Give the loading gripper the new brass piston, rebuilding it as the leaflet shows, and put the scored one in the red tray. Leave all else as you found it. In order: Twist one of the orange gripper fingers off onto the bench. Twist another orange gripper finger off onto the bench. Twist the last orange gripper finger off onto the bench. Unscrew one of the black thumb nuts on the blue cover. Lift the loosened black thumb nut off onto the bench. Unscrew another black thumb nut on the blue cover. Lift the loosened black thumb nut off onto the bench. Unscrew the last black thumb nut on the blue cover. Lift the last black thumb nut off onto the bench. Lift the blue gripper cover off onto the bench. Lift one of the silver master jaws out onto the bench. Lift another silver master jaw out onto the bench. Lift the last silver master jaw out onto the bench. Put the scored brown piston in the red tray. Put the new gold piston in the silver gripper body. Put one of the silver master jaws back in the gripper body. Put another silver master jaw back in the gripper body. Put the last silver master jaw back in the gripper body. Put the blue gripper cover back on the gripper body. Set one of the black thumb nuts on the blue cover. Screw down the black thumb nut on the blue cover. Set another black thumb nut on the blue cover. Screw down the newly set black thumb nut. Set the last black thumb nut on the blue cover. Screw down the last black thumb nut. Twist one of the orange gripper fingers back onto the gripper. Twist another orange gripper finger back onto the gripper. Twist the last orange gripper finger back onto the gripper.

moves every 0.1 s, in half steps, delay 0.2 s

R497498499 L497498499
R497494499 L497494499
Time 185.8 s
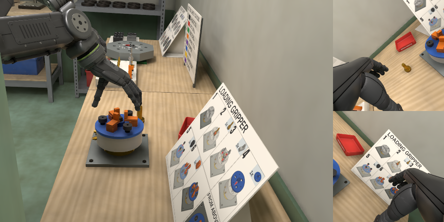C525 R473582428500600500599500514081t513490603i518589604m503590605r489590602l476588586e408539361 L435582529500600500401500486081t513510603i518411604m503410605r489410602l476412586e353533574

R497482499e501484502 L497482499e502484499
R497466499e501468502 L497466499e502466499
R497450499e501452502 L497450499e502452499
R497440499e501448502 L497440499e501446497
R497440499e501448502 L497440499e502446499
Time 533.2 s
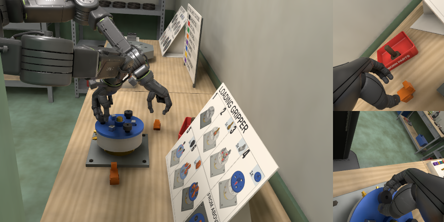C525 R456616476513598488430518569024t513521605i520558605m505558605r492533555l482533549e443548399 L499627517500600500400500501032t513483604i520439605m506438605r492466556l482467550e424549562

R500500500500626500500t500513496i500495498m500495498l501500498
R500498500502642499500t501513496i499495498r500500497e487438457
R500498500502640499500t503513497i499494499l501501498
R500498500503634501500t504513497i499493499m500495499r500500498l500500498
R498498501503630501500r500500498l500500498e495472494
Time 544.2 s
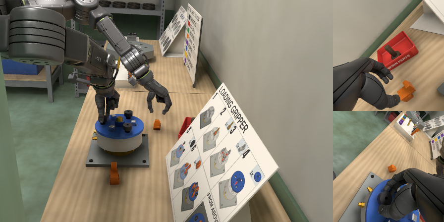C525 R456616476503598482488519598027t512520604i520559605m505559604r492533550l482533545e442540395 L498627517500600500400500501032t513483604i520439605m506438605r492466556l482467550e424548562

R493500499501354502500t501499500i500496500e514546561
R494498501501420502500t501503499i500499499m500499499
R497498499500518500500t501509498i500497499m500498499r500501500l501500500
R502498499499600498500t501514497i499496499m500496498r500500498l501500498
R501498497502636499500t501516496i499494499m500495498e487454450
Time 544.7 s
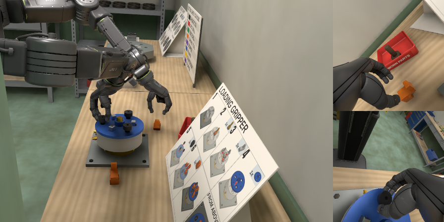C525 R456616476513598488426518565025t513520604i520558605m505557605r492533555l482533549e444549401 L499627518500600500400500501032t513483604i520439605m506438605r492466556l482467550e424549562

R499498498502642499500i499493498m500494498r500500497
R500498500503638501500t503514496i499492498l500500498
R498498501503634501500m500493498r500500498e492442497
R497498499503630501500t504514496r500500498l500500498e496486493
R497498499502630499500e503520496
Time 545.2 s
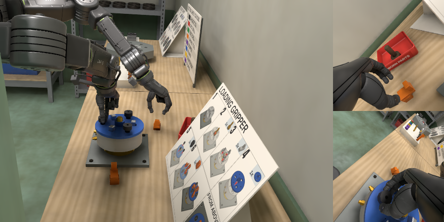C525 R456616476497598482515519597022t511523604i520557605m505556604r492533552l482533546e441537395 L498627517500600500400500501032t513483604i520439605m506438605r492466556l482467550e424548562

R499498498502638499500t505514496r500500498l500501498
R499498498501644497500e512522536
R497498499501648497500r500501498l500501498e514502561
R498498501500638496500e511470585
R498498501500596496500e506466571
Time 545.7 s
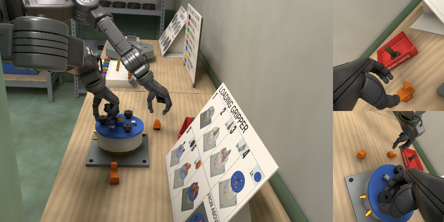C525 R456616475483598491586519547022t512523604i520558605m505556605r492533549l482534544e442540396 L499627517500600500400500501032t513483604i520439605m506438605r492466556l482467550e424548562

hold
R498496501499516498500r499501499l500501499
hold
hold
R499498503500450500500t503510498i500495499m500496499e496492475
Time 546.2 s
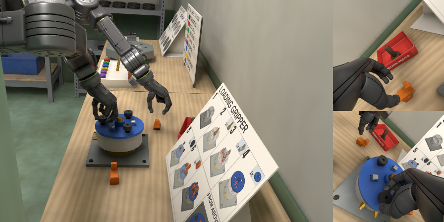C525 R456616475483599501598517496022t512522604i520557605m505556605r492535548l482535543e443536407 L499627517500600500400500501032t513483604i520439605m506438605r492466556l482467550e424548562

R498498505500400500500t501503500i500499500m500499500
R498498505500362500500t500499500i500501500m500501500e488484443
R496498505502354499500i500502500m500502500
R495498503502360499500t499499500i500502500m500502500
R495498503502368499500t499499500i500502500m500502500
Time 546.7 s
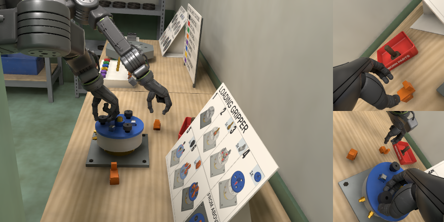C525 R456616476486598489579518559025t513520605i520558605m505557605r491535547l482535542e442533400 L499627517500600500400500501032t513483604i520439605m506438605r492466556l482467550e424548562

R496496502502374499500i500501500e500520482
R498498501503376501500
R497498499503374501500i500499500
R494500497501366502500t500500499
R494500497501358502500t501505500i500497500m500497500r500499508l501498508
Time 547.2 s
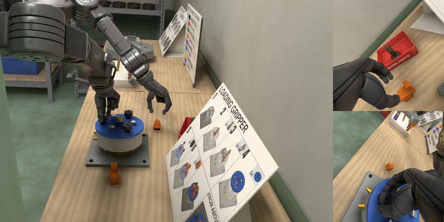C525 R456616476500598482507518598028t512519605i520560605m505559605r491535547l482535542e441535396 L498627518500600500400500501032t513483604i520439605m506438605r492466556l482467550e424548562

R492500497501352502500t501502500i500501500m501500500
R493498499501380502500t501506499i500498499m500498499r500499506l500498506e512536557
R496498500500468500500t501510497i499495499m500496498r500500499l500500499
R498498501500562500500t501515496i499493499m500494498
R500500500499624498500e489460454
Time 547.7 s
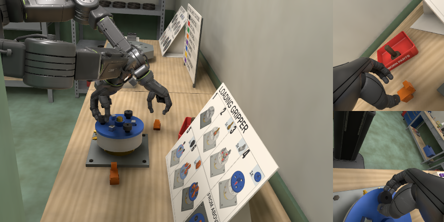C525 R456616476514599490423517561024t513521604i520558605m505557604r491534554l482533549e444550402 L499627518500600500400500501032t513483604i520439605m506438605r492466556l482467550e424548562

R500498500502642499500t501515496r500500498l501500498
R500498500502640499500m500495499r500500498
R500498500503634501500i500494498r500500498l500500498
R500500500503630501500r500500498l500500498e495464498
R499500498503628501500e500510496
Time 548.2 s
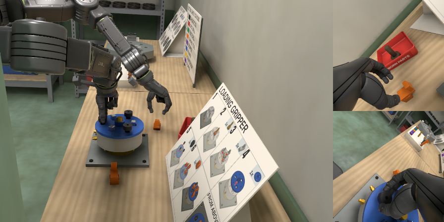C525 R456616476500598482506518598022t512522604i520557605m506557604r492534551l483533546e441538395 L498627517500600500400500501032t513483604i520439605m506438605r492466556l482467550e424548562

R499498498502634499500t503514496i499495499r500501498l500501498
R501498497502640499500
R499498498499646498500e514514552
R499498498499648498500t504513497r500501499e513482581
R500498500499588498500t502506498i499497499m500497499e506458567
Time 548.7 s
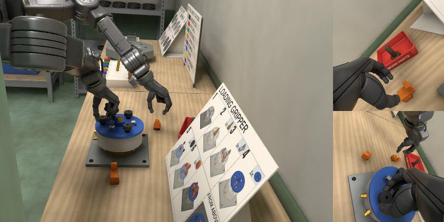C525 R456616475484598492586518547022t512523604i520558605m506557604r492534548l482534543e442541397 L499627517500600500400500501032t513483604i520439605m506438605r492466556l482467550e424548562

R499498503499492498500t499500500i501500500m500501500r500500501
R497498504499408498500t500499500i500501500r500499501e491472473
R496498502499366498500t500499500i500503500m500502500
R497498499499358498500i500502500m500502500e489476465
R497498499502364499500
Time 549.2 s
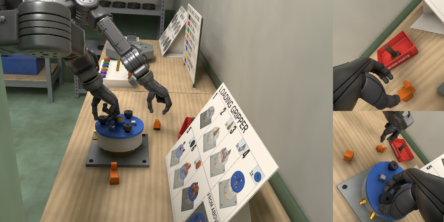C525 R456616476485598491584518551026t512520604i520558605m506559605r492534549l482534543e442534400 L499627518500600500400500501032t513483604i520439605m506438605r492466556l482467550e424548562

R498498501502370499500
R496498502502374499500t500499500l500500501e503550476
R496498502502374499500r500500501
R496498497503370501500t500499500
R495498496501360502500t501500500i500500501m500500501r500500506l501499506
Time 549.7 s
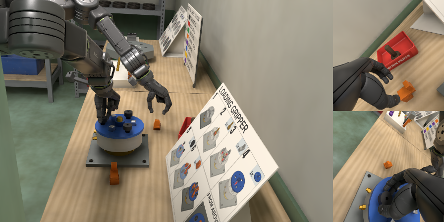C525 R456616476500598482505518598028t512519604i520559605m506560605r492534549l482534544e441538395 L498627518500600500400500501032t513483604i520439605m506438605r492466556l482467550e424548562

R494500497501354502500i500497501m500496501e514562544
R493498499501358502500r500500505
R494498501501430502500t500501500i499499500m500499500l500500502
R496498502500526500500t500506499i499497499m500499499r499500500l499500500e499496489
R500500500500606500500t501513498i499494498m500495498r500500497l500500498
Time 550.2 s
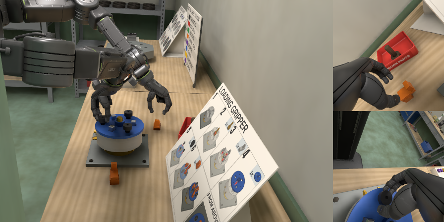C525 R456616476514598490422517560026t513519604i520558606m506557606r492534555l482533550e444550402 L499627518500600500400500501032t513483604i520439605m506438605r492466556l482467550e424548562

R501500497500638500500t501517496i499492498m499493497e487450450
R499498498503642501500t503515496
R499498498502638499500i499492498r500500498l501501498e489416492
R497498499503632501500t505513497i499491498m500494498r500500498e492442497
R497498499503630501500r500500498l501500498e497492495
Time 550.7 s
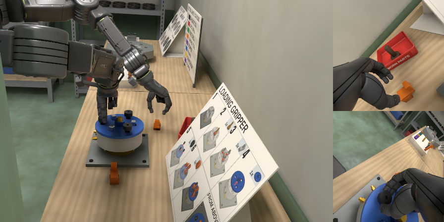C525 R456616476501598482498518598021t510523604i520557605m505556604r492534552l482533548e442540395 L498627517500600500400500501032t513483604i520439605m506438605r492466556l482467550e424548562

R497498499503632501500r500500498l500500498
R499498498502640499500
R499498498501644497500r500500498l500500498e512524541
R497498499501648497500e514504565
R497498499501634497500e510470583
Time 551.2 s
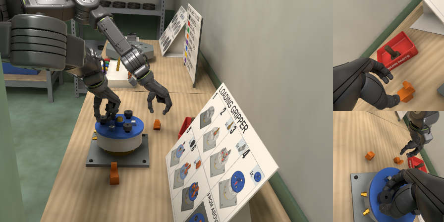C525 R456616475485598488575519563021t511523604i520557605m505556604r492534550l482534545e442539395 L499627517500600500400500501032t513483604i520439605m506438605r492466556l482467550e424548562

R498498501500592496500t505514496r500501499l500501499
hold
hold
R498498501
Rt506515496r499501499l500501499
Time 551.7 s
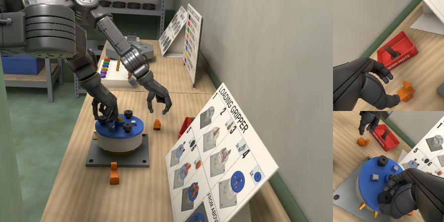C525 R456616475483599501598517497021t511522604i520556605m505556604r492535548l482534543e443536407 L498627517500600500400500501032t513483604i520439605m506438605r492466556l482467550e424548562

R499498503500486500500t504510498i499495499m500497499r500501499
R497498504500442500500t501502500i500499500m500499500r501500500l500499500e495488473
R498498505500396500500t500499500i500501500m500501500r500499501l500499501
R496498505500364500500t500499500i500501500m500502500r500499501e487480446
R495498503500356500500t500498500i500502500m500502500
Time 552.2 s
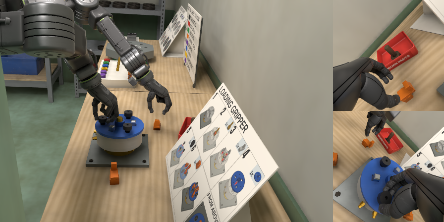C525 R456616475483598497597517514023t511521605i520557606m505556605r492535547l482535543e443536406 L499627517500600500400500501032t513483604i520439605m506438605r492466556l482467550e424548562

R496498500502360499500i500503500m500502500
R496498500503368501500t499498500m500502500
R496496502503374501500e501530481
R496496502503376501500
R496498500503372501500t501500500r500500502l500500501
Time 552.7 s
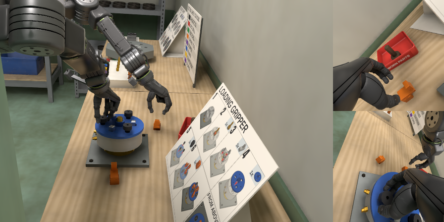C525 R456616476495598482530519594029t511518605i520560606m505560605r492534548l482534544e441533397 L498627517500600500400500501032t513483604i520439605m506438605r492466556l482467550e424548562

R495500498503364501500r500498503l500500503
R494500497503356501500t502505500i500495500m501496501r500499507l501499506
R495498498501352502500e513552554
R496498500501396502500m500496500
R496500502500488500500t501503499i499498499m500499499
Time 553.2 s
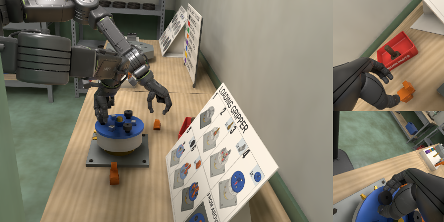C525 R456616475512598487436518575025t512521605i520558606m505558606r492533554l482533549e443549399 L499627517500600500400500501032t513483604i520439605m506438605r492466556l482467550e424548562

R500500500499578498500t500510497i499496498m500497498r499501498l500500499e493482465
R501498497499630498500t500516495i499494498m500496497r500500497l500500498e488456452
R501498497502642499500m500496498
R500498500503640501500i499492498m500494498r500500498l500500498
R500496500503634501500t503513497r500500498l501500498
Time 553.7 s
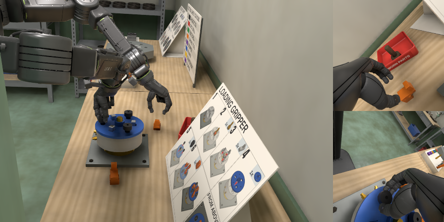C525 R456617475506598482470519594022t511523604i520558605m505557604r492533553l482533548e442544396 L498627517500600500400500501032t513483604i520439605m506438605r492466556l482467550e424549562

R498498501503630501500r500500498e496474497
R498498501502628499500r500500498l500500498e502514495
R499498498502634499500
R501498497501642497500t505514496m499494498r500500498l500500498
R499498498501648497500e514512556
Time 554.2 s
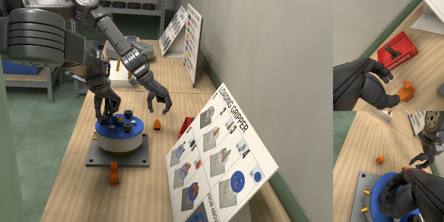C525 R456617476490598485554519582022t510523604i520557605m506557604r492533551l482533546e441537394 L499627517500600500400500501032t513483604i520439605m506438605r492466556l482467550e424548562

R499498498501644497500t504512497i499494499m499495499e512476579
R500498500499570498500t501505499i500497500m500498500e505458556
R498498501499474498500t499500500i500501500m501500500r500500501l500500501
R496498502497394499500t500499500m501501500e490472467
R496498500499362498500t501499500i500503500m501502500
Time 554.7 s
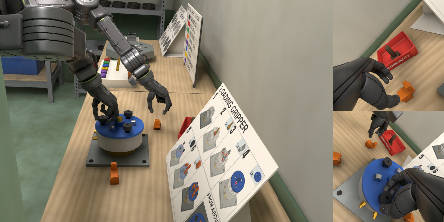C525 R456617476483598499598517513023t510522604i520557605m505557605r492533549l482533544e443537404 L498627517500600500400500501032t513483604i520439605m506438605r492466556l482467550e424548562

R496498500500358500500t500499500i500503500m500502500
R496498500502366499500
R496496502502372499500
R498496501502376499500i500499500m500501499e503550476
R498498501502374499500t501498500i500499500m500500499r500500501l500500501
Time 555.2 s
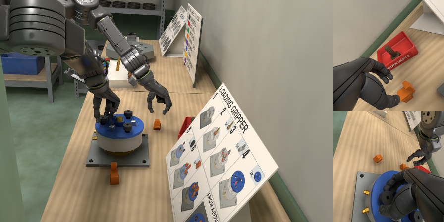C525 R456617476492598484545518587028t510520604i520560605m505560605r492533550l482533545e441532398 L499627517500600500400500501032t513483604i520439605m506438605r492466556l482467550e424548562

R496500497501366502500i499500500m500500501r500500502l500500502
R495500498501358502500t502501500i499498500m500499501r499501505l500500505
R493498499501354502500t502501500i500496500m500496501e514558549
R493498499501368502500i500501500m500497500
R496498500501450502500t501505499i500499500m500498499r500500501
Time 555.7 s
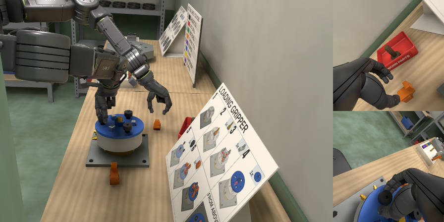C525 R456616475509598484452519586028t512519604i520560605m505560605r492534553l482533548e442546396 L499627517500600500400500501032t513483604i520439605m506438605r492466556l482467550e424548562

R498500501500544500500t501510498i499497499m500497498r500500498l500500498e496494480
R502500499500614500500t501516496i499492498m500494497e490464455
R499498498502640499500m500495498l501500498
R499498498502642499500m499495499r500500498l501501498
R498496501503638501500t505513497m499494499r500500498
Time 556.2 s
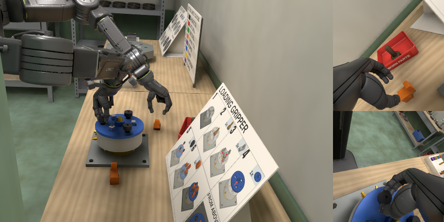C525 R456617476507598483462519591022t510523604i520558605m506557604r491534553l482533548e442545397 L499627517500600500400500501032t513483604i520439605m506438605r492466556l482467550e424548562

R497498499503632501500r500500498l500500498e493454495
R497498499503630501500t508512497r500500498l500500498e498502492
R497498499502632499500t510513497r500500498
R499498498501640497500
R497498499503646496500t512513497i499493499m500495498r500501498l500500498e513518545
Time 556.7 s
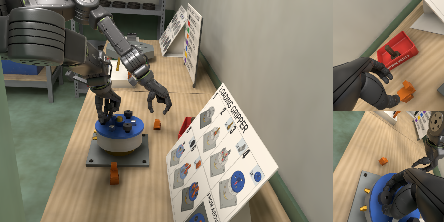C525 R456617475491598483547519586020t506524603i520557605m505556605r492534551l482534546e441537395 L499627518500600500400500501032t513483604i520439605m506438605r492466556l482467550e424548562

R498498501501650497500e514494570
R495496503501628497500e510468583
R495496507500582496500t514511497i498491498r500501499l500501499
hold
R499498507499512498500
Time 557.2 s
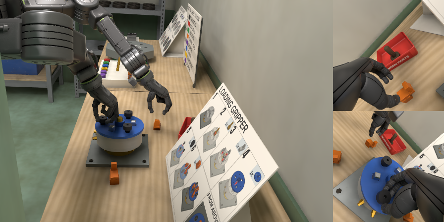C525 R456617474482598500598518502018t507525603i520557605m505553604r492535548l482534543e443537405 L499627517500600501400500501032t513483604i520439605m506438605r492466556l482467550e424548562

hold
Rt513511497i498493498m500499500r500501499
hold
R497498508500478500500t508506499i499496499e498492496
R497496508500432500500t501501500i500499500r500499501
